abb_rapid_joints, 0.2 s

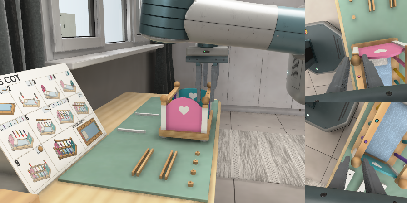R joints 103 46 -92 140 -79 88 165, 401 -189 162, 0 0 -100, 95 31 0, 31. L joints 96 28 -85 134 100 -92 -165, 400 81 161, -1 0 -100, 100 -2 -1, 31. Torso joints 580. Base. Camera 343 985 374, 25 -94 -24, -97 -25 0
T_ROB_R: MoveAbsJ [102.8,46.2,-92.5,139.6,-79.2,87.8,165.1], vmax, fine, tool0;
T_ROB_R: g_MoveTo 31.3;
T_ROB_L: MoveAbsJ [96.4,28.3,-85.2,134.0,99.6,-91.5,-164.8], vmax, fine, tool0;
T_ROB_L: g_MoveTo 31.4;
Set_torso [579.6];
Set_base [0.0,0.0,0.0];

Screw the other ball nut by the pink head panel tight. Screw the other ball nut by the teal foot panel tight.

T_ROB_R: MoveAbsJ [102.0,46.3,-91.5,139.6,-79.2,88.4,153.0], vmax, fine, tool0;
T_ROB_L: MoveAbsJ [97.2,28.4,-85.7,133.9,100.0,-91.0,-153.2], vmax, fine, tool0;
Set_base [0.0,0.1,0.0];
